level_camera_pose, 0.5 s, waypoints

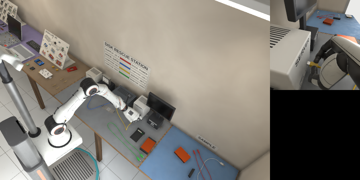R 189 1520 1060, 33 88 34, 73 -2 -68, 1, tips 26 50 154, 26 81 156, 9 65 88, -14 62 78, -32 60 71. Base. Camera 1550, 8 73 68, 99 -11 0
R547880515533588534573498432001t500500500i500500500m500500500r500500500l500500500 B500500500

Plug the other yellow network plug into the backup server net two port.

R548880516534588534573498432000t502512495i501488494l501500501
